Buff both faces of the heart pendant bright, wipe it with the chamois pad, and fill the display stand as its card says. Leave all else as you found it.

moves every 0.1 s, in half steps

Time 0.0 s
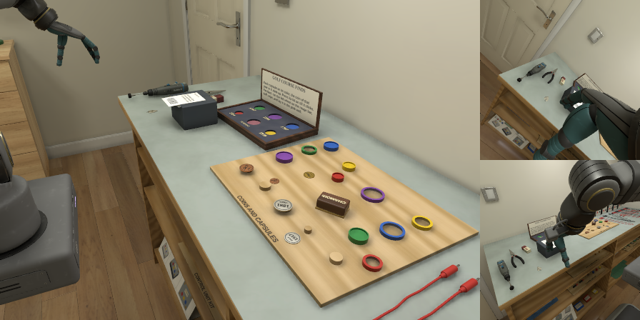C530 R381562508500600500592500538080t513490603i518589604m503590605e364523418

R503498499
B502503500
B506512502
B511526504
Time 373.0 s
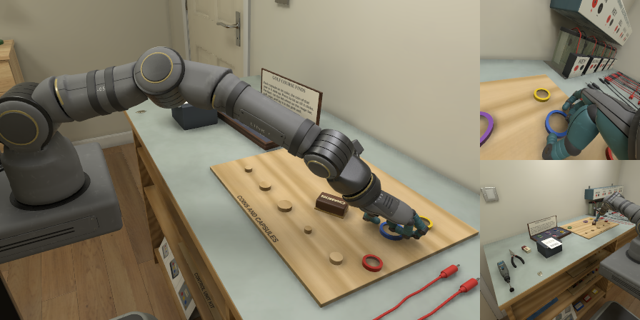C530 R568606376526591534580500440029t513510591i513568591m505537562e464543405

hold
Rt500502500i500498500
Rt500504499i500497499m500500498
Rt500501500i500499500m499500500
Ri500497500m500500499
Rt500502499i500496499m500500497
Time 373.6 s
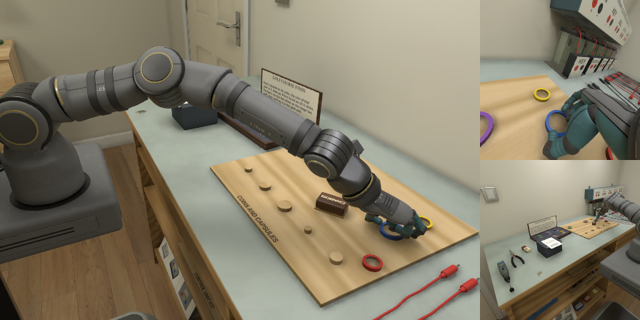C530 R568606376526591534580500440024t513514591i513565591m505536562e464543405

hold
Rt500504499i500495499
Ri501495499m500500497
R500498500
R500496500m500500497
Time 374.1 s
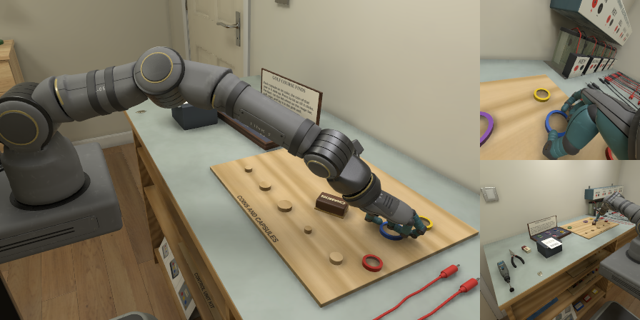C530 R568606376526591534580500440024t513514591i514565591m505537557e464543405

R500490500
R499482506
R489468537500496500500m500501499
R478458574500492500500
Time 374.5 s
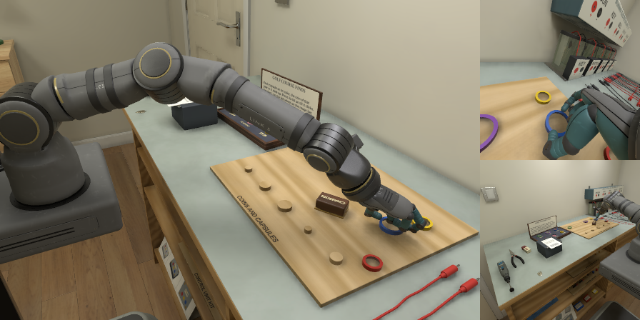C530 R567603379526590534580500440024t513514591i514565591m505537555e464541406

R467456610500488500500e467436573
R460464628499486502500e460440581
R458474636501486503500
R457480638501488503500
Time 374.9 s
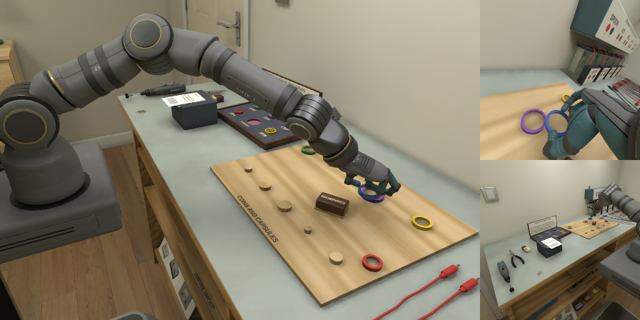C530 R561597399523591536584500446024t513514591i514565591m505538555e458531418

R457486641502488501500
R457488641500490500500
R457490641500490500500
R458492639500490500500e449486568
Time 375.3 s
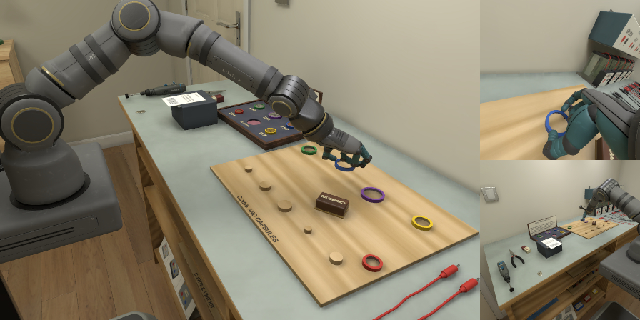C530 R555595418521590537587500450024t513514591i514565591m505538555e450525428

R458494639500490500500
R458496639500490500500
R457498641499490502500
R457498638501490503500
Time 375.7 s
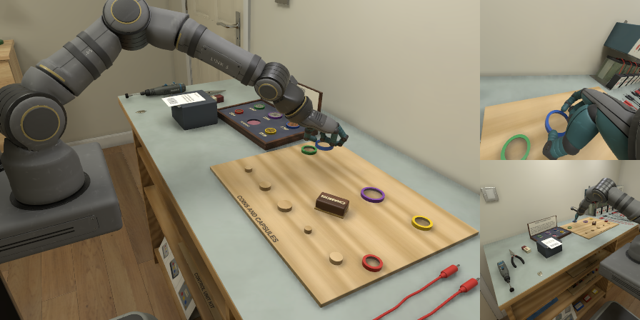C530 R548594443519591538590500456024t513514591i514565591m505538555e442525439

R458500639502490501500
R458502639502490501500
R458506639500488500500e455534557
R459508637500486500500
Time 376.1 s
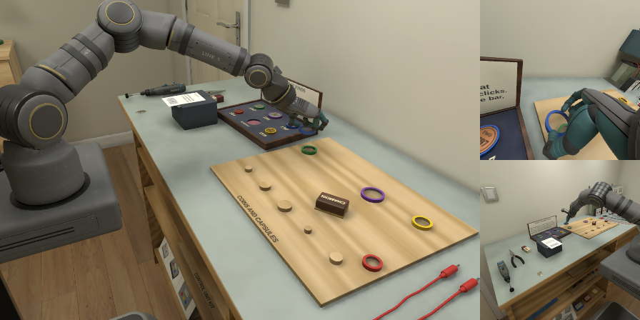C530 R541595466516591539592501461024t513514591i514565591m505538555e435528448

R462512628500484500500
R467516612500484500500
R476520582500486500500
R485520553500490500500
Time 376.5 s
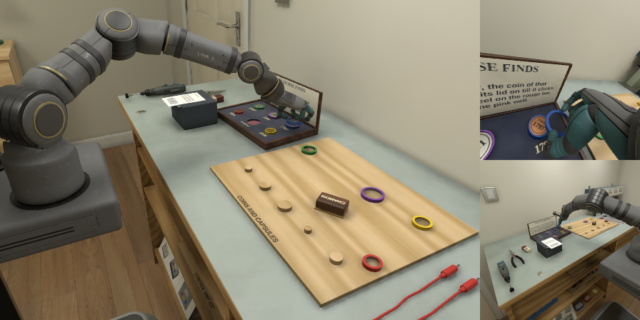C530 R536598483513591540595500469024t513514591i514565591m505538555e430533454

R492514527
hold
hold
hold
hold
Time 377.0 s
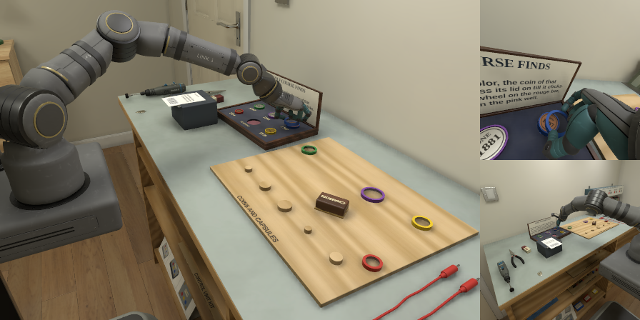C530 R535599485512591540595500470024t513514591i514565591m505538555e430535454

hold
hold
R502500496
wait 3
R505504507514498496500
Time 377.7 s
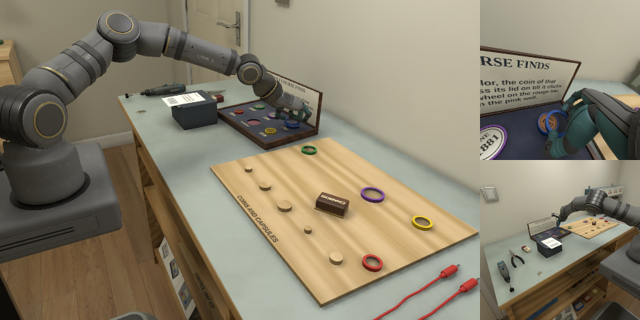C530 R535599485512591540595500470024t513514591i514565591m505538555e430534454

R508508514524498493500
R508510514524500493500
R504508509
R503506504
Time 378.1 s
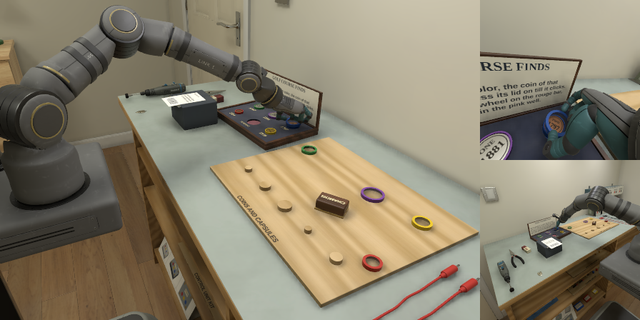C530 R536601488515585550596500470024t513514591i514565591m505538555e433532451

R501506503
R502504501
R502504501
R502504501496500500500
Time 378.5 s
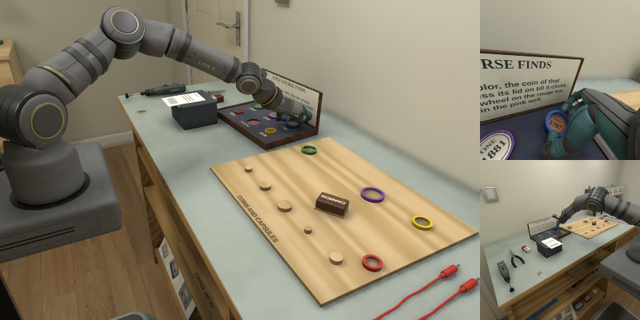C530 R536601488515585550596500470024t513514591i514565591m505538555e433532451

R501504503490500501500
R501504503484500505500
R501504503480500507500t500503500i500496499
R502502501484500505500t500501500i500499500
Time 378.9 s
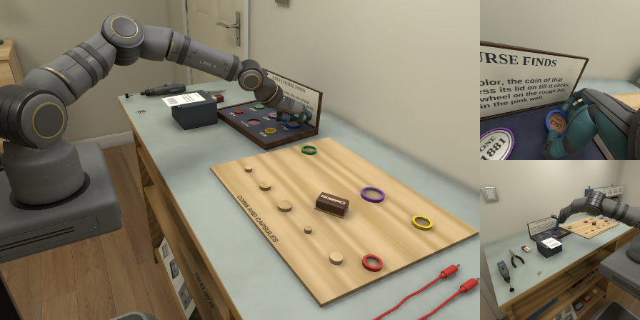C530 R536602488513589543596500471025t513514591i514564591m505538555e432536454

R500502500489500503500t500499500i500501500
Rt499498500i500502500
R501500498i500503500
Rm500499503
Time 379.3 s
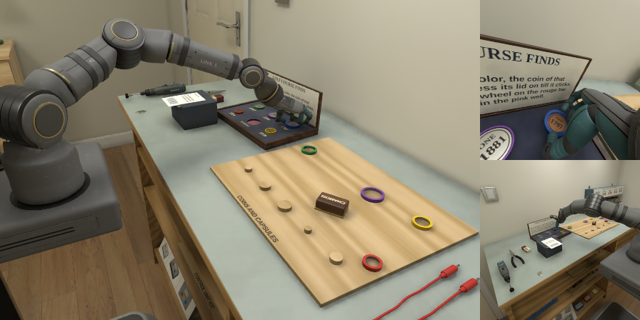C530 R536603488512591540596500471027t512512591i514566591m505538555e432539455

Rt500499500m500500505
Rm500499506
hold
Rm500500503
hold
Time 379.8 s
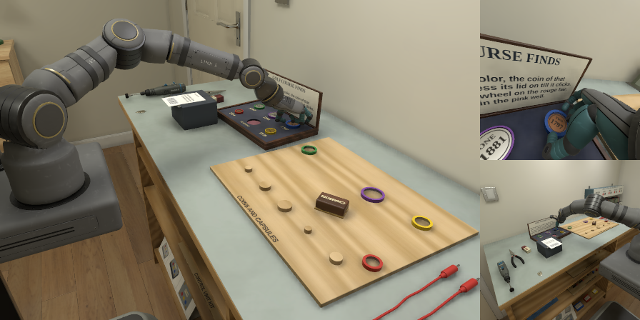C530 R536603488512591540596500471028t513511591i514567591m505536561e432539455

hold
R501490498
R501484498
hold
R498494499
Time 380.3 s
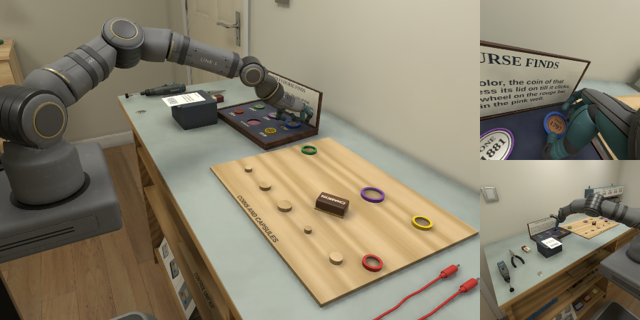C530 R536601488512591540596500471028t513511591i514567591m505537562e432538455

hold
Rt501503500i500497500
Rt501509500i500492500
Rt501506500i500498500
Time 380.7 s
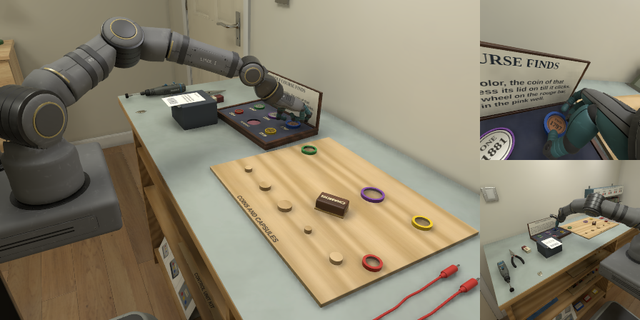C530 R536601488512591540596500471024t513514591i513564592m505537562e432538455

Rt501508498i501493498m500500499
Rt500500499i500496500m500500501
Rt500499500
Rt500499501i500498501m500500501
Rt500503500i500498500
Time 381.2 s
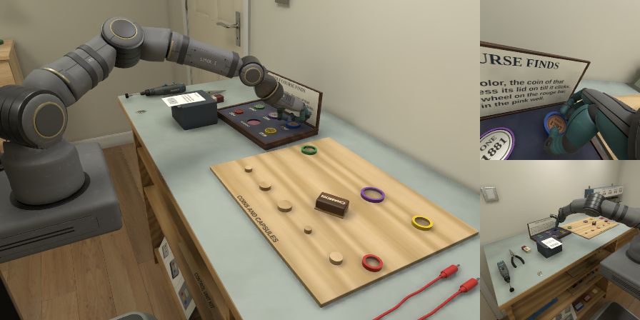C530 R536601488512591540596500471017t514518591i514558592m505537563e432538455

Rt500503499i500498499
Rt501509497i502491496m500500498
R501500498t500501500i500500501m500499500
R501504498t500503500i500497500m500500499
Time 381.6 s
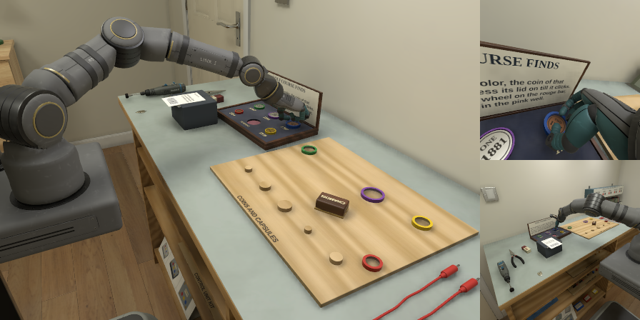C530 R536601488512591540596500471008t514524589i515553590m505537562e432538455

R501512498t500498502i499504502m500500501
R501520498
R501526498
R501530498t500499500
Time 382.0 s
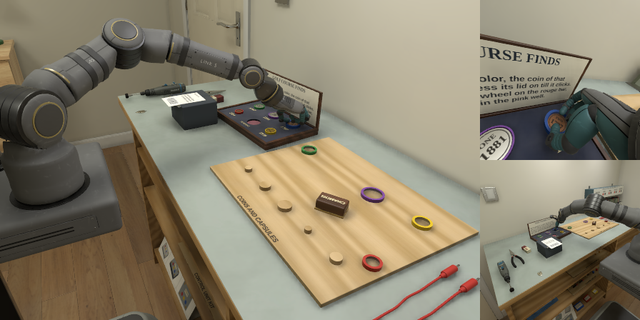C530 R536603488512591540596500471010t514523590i514555591m505537562e432539455

R501538498
R501538498i499502501
R500532500t498498502i499502502
R502510501
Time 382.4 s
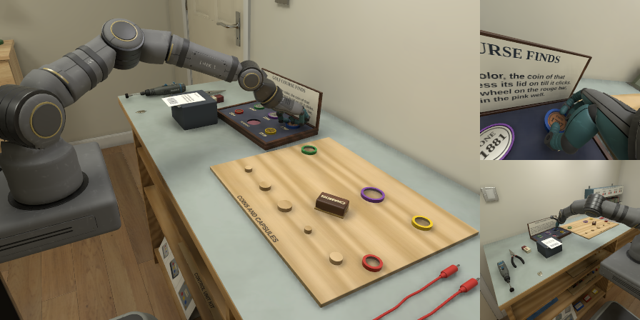C530 R536603488513590541596499471010t516523589i515556590m505537562e433539455

R502488496t496494503i498506503
R495468479t495491504i497511503e486472497
R490456460t495488503i497513502
R488460459t498493500i499507500
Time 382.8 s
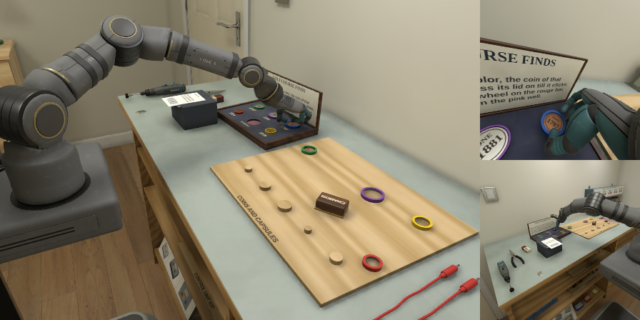C530 R536600486512591540596500471023t512515592i513565593m505537562e431536455

Rt501499498i500500499
Ri501497499
Rt502502499
Ri500498500
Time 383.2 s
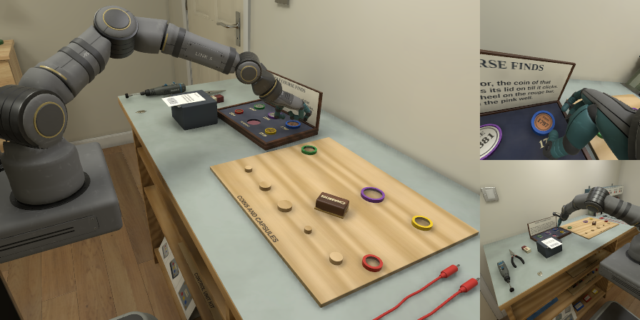C530 R534597483512591540596500471023t513514590i514564592m505537562e430532454

hold
R502496476500502500500t500499500i500501500
R508490436500506500500
R512488395502510501500
R516488370502512501500
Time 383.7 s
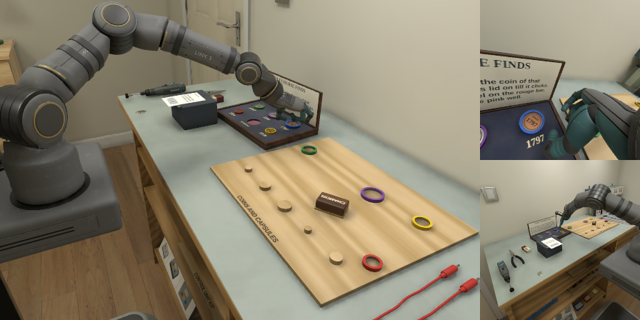C530 R535596476513591540595500468024t513514590i514565592m505537562e430528451

R514494362500510500500
R515496360500510500500e526450439
R515500360500510500500
R515500360500510500500
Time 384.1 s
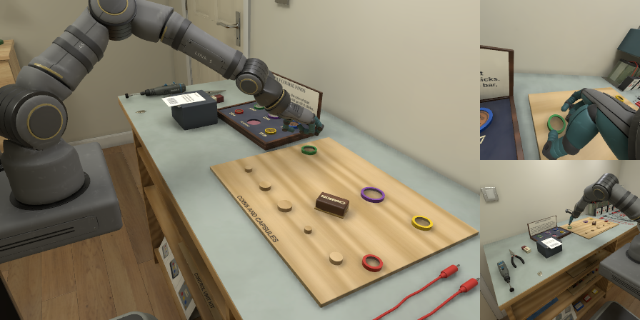C530 R538596454516590540593500463025t513513590i514565592m505537562e435520441

R515500360500508500500
R515500360500508500500
R515502360500508500500e532478429
R515502360500508500500
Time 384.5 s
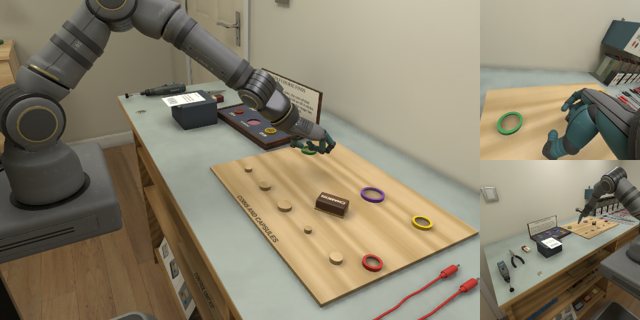C530 R540596432518590539591500458025t513513590i514565592m505537562e440514429

R515502360500508500500
R515504360500506500500
R515504360500508500500
R516504363500508500500
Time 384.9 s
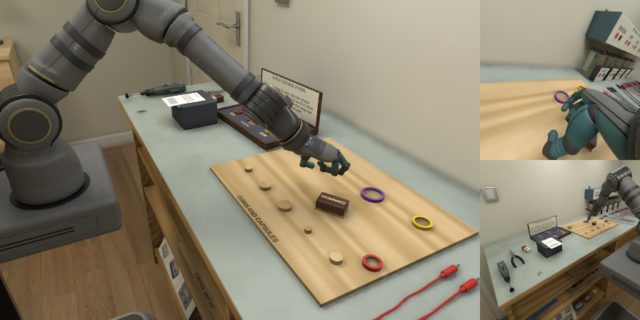C530 R542596410519590539589500455025t513513590i514565592m505537562e445514419

R516504363500508500500
R516506363500508500500e535526453
R515506360500508500500e536530451
R515508360498508499500e537534449
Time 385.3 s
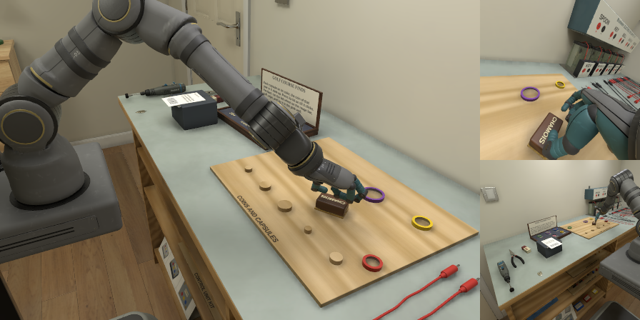C530 R545597388521590538587500451025t513513590i514565592m505537562e450517411

R514506362498510499500e537538445
R514508362498510499500
R514510369500512500500
R512510381500514500500
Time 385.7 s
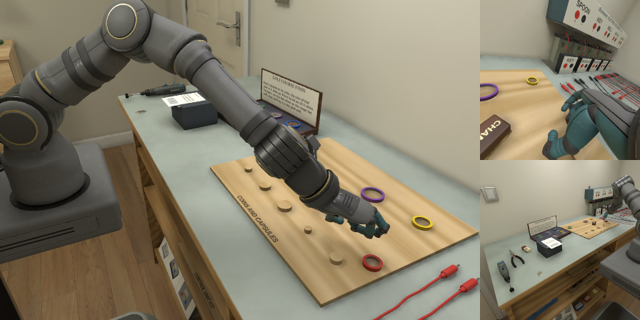C530 R547599366523590536584500446025t513513590i514565592m505537562e456523402

R509510405500514500500
R506510430500512500500
R503508456
R504506477
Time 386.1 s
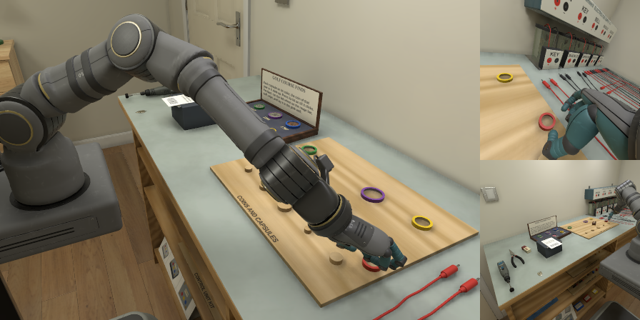C530 R549600353525590535581501441025t513513590i514565592m505537562e459529396

hold
hold
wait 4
R499498502
hold
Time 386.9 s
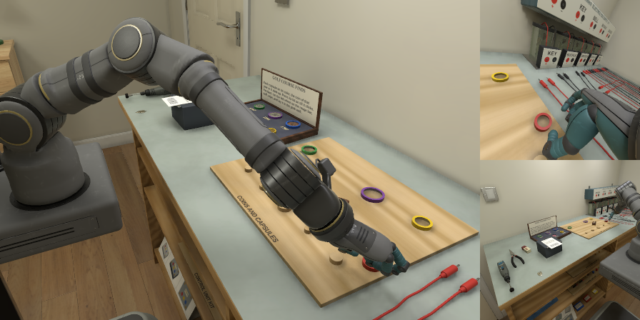C530 R549601351525590535580500441025t513513590i514565592m505537562e459529395

hold
R501500503500502500500
hold
hold
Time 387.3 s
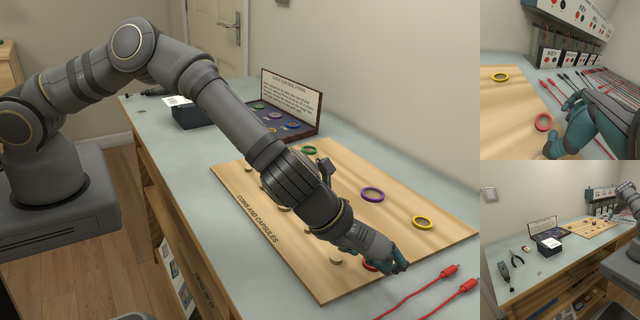C530 R549601352525590534580500440025t513513590i514565592m505537562e459529395

hold
R511508517t500501500i500499500
R521518532t500503500i500496499m500500498
R523526533t500501500i500499500m500500499
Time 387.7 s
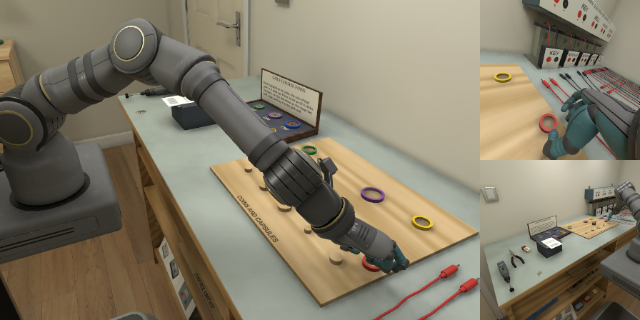C530 R550602353525590534580500440023t513514590i514564591m505537562e459530396

R516526520t500503500i500497499m500500499
R507522508t500500501i500501500m500500501
Rt500499500
R500506500t500499500
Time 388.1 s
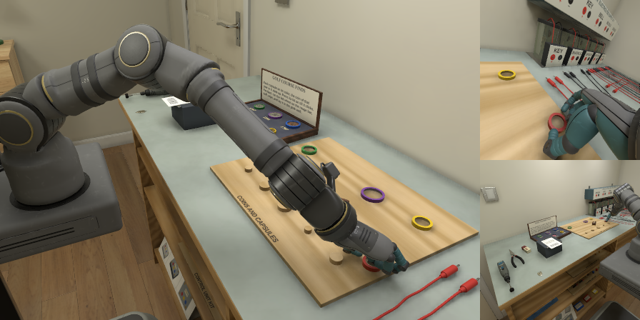C530 R552606356525590534580500440022t513515591i514564591m505537562e461532397

hold
hold
R500500500t500502500i500498500
Rt501504500i501495501
Rt501504500
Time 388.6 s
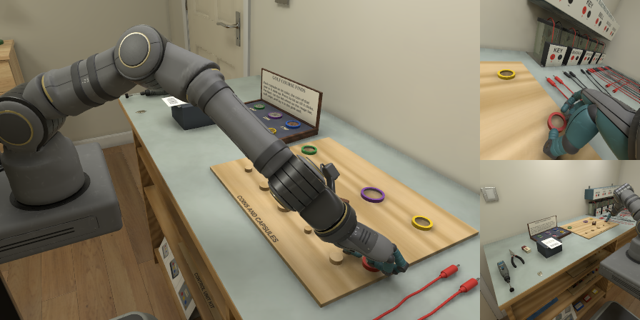C530 R552606356525590534580500440021t513516591i514563591m505537562e461532397

Rt501504500i501496500
Ri500498500
Rt499500500
Ri500497499m500500499
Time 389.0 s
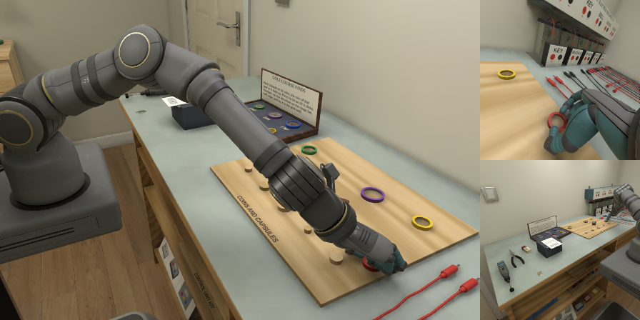C530 R552606356525590534580500440016t514519591i514559592m505537562e461532397

Rt500501499i501496498m500500497
Ri500496499
Rt501503499m500500497
R500498500t500502499m500500497
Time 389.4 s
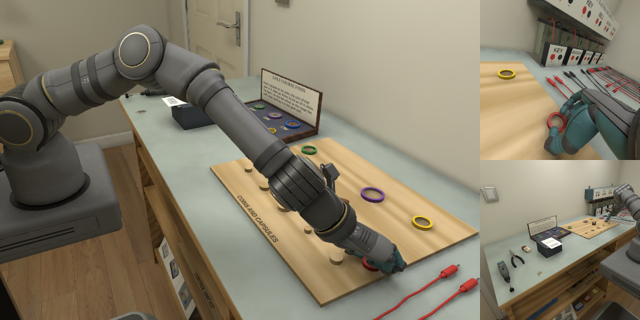C530 R552606356525590534580500440016t514519591i514558592m505537559e461532397

R500492500
R499484506
R487470541500494500500
R473460579500488500500e471442548
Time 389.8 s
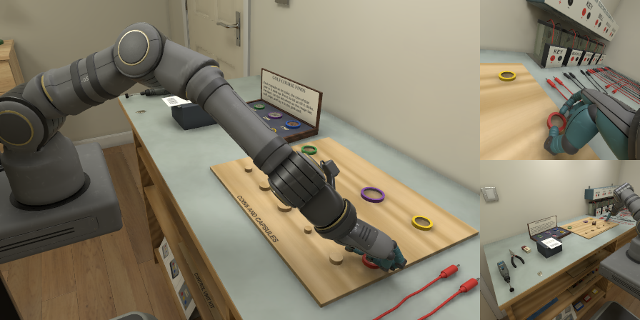C530 R552605356525590534580500440016t514519591i514558592m505537557e460531398

R460460615500484500500e458426561
R453466632500482500500e449426564
R451476640500482500500e443430558
R450482641500484500500e442438553
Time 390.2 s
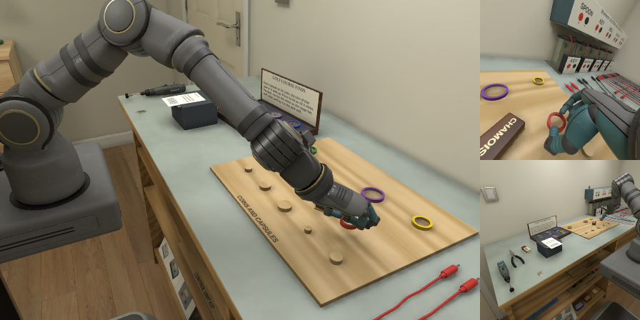C530 R546599373523590536585500447016t514519591i514558592m505537557e453519407

R450486641500484500500
R449490640500486500500t500503499i501495499m500500499
R449492640501486503500t500502499i501496499
R449492640501486503500
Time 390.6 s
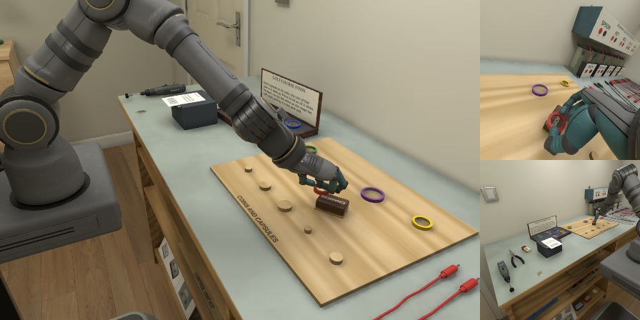C530 R538596396521590538589499454016t514519591i514558592m505537556e443510414

R450492641501486503500t499502499m500500501
R450494641500488500500
R450494641500488500500
R450496641500488500500
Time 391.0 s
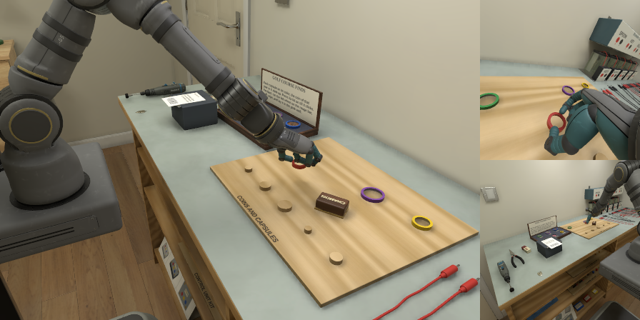C530 R529595421517590539592499461015t514519591i514558592m505537557e435505418

R450498641502488501500
R449498639502488501500
R448498640502488501500
R448498640500486500500
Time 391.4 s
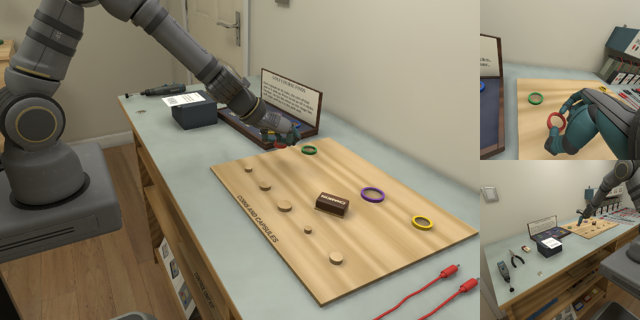C530 R522594441515590540594500466015t514519591i514558592m505537557e429503422

R450500641500486500500
R451500640500488500500
R451500640500488500500
R451502640500488500500
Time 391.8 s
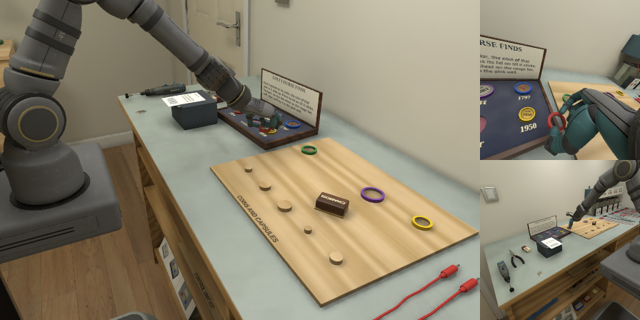C530 R513595466512590541596500473015t514519591i514558592m505537557e427504425

R451502640500486500500
R450506641502484501500t500502499
R450506641502482501500m500500499
R452510638502482501500t500503499i500495498
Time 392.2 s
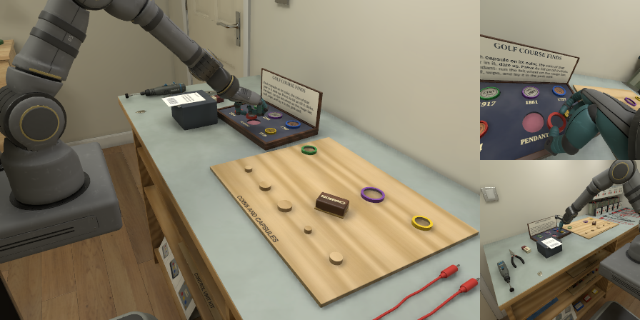C530 R505595489508590542598500481015t514519591i514558592m505537557e428507430

R457512625500480500500m500500498
R464514608500478500500
R473516579500480500500i501495498m500501498
R484516550502484501500
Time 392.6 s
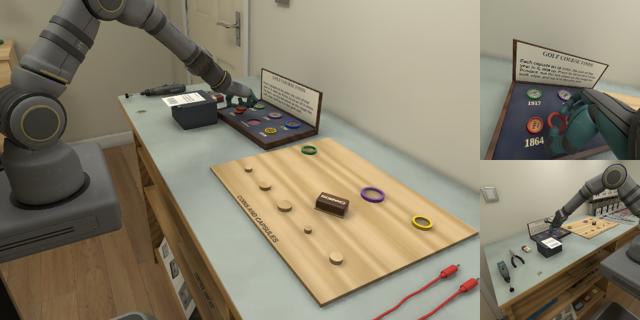C530 R498598507503591542600500492016t514519591i514558592m505537555e430512436

R493512526i501496498
Rt500502499m500500501
Ri500497499m500499502
hold
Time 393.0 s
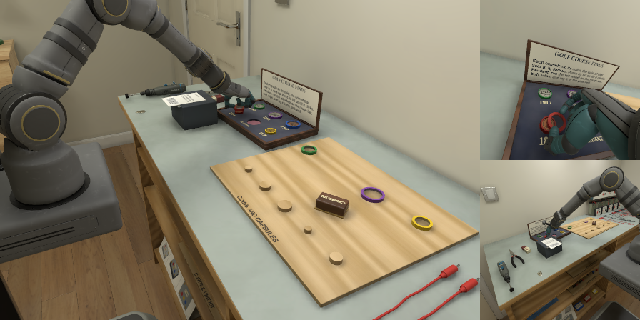C530 R497599511501590543600500496016t514519591i514558592m505537555e431514438

hold
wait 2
R500498496
hold
hold
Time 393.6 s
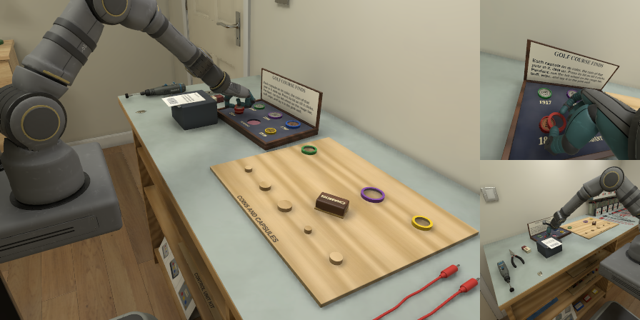C530 R497599511501590543600500496015t514519591i514558592m505537556e431513437

hold
hold
R501500503505500498500e486500513
R501504507514500499500
R501504510520500497500
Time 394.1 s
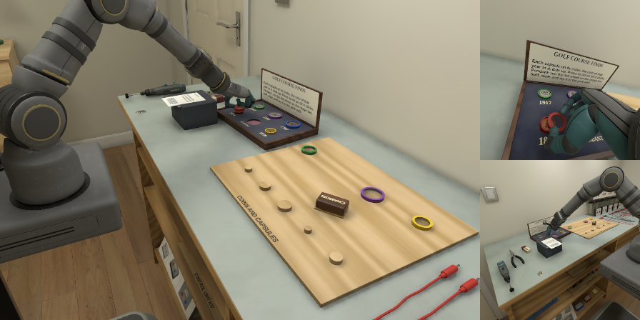C530 R497599511502589545600500496015t514519591i514558592m505537556e430513439

R500504512524500497500e455512541
R500506509519500499500e460512535
R497508505e480510521
R499508502e499506506
